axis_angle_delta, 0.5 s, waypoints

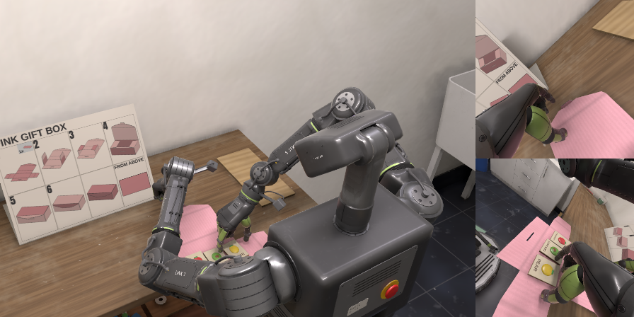R 422 -12 25, -3 -2 -100, 2 100 -2, 46, tips 15 5 124, 15 88 125, 6 44 74, -10 40 66, -22 39 60. L 616 72 46, -9 0 -100, -99 9 9, 39, tips 15 -11 125, 15 -85 126, 7 -44 74, -10 -40 66, -21 -39 60. Base. Camera -503 637 1166, 66 -46 -60, -54 -84 5

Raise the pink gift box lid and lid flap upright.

right position: 0.0 -0.3 -0.8; rotation: -1.00 0.07 -0.03 1.6; gripper: 4.4; thumb: 0.0 -0.1 0.0; index: -0.1 -0.3 0.1; middle: 0.0 0.0 0.0; ring: 0.0 0.0 0.0; little: 0.1 0.0 0.0
left position: -1.4 0.3 -2.7; rotation: 0.19 0.42 0.89 3.6; gripper: 3.6; thumb: 0.0 -0.2 0.0; index: 0.0 0.4 -0.1; middle: 0.0 0.0 0.0; ring: 0.0 0.0 0.0; little: 0.0 0.0 -0.1
base: 0.0 0.0 0.0
